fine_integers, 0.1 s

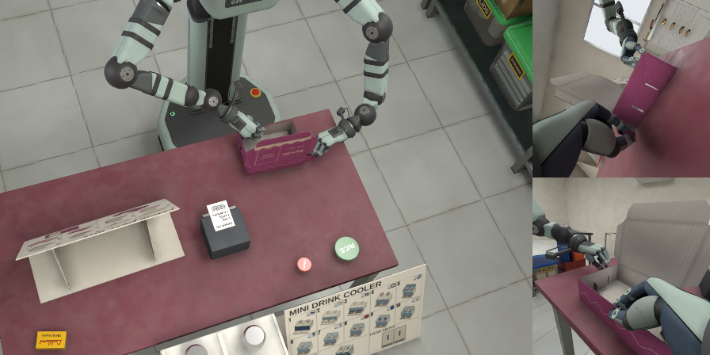R 404 -29 49, -7 67 -74, 97 20 9, 0, tips 13 35 104, 17 44 105, 3 42 105, -10 38 102. L 532 111 27, 28 -50 -82, -4 85 -53, 0, tips 12 -33 103, 14 -47 104, 5 -37 56, -8 -35 50. Base. Camera 1336 -567 1876, -37 24 -90, 35 93 11
40370,-2925,4858,-15607,-19957,-7099,0,1285,3519,10406,1733,4413,10474,342,4183,10469,-1032,3815,10160,53220,11051,2725,-1649,27616,-7836,0,1219,-3311,10317,1393,-4712,10418,548,-3660,5602,-843,-3487,4990,0,0,0

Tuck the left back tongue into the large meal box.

40295,-2936,4598,-15597,-19951,-7005,44,1273,6845,8389,1546,2059,9063,393,3577,10130,-948,3551,9988,53046,10660,2723,-3010,27690,-8057,0,1370,-3447,10280,1348,-4849,10407,541,-3656,5635,-844,-3479,5095,5,13,1
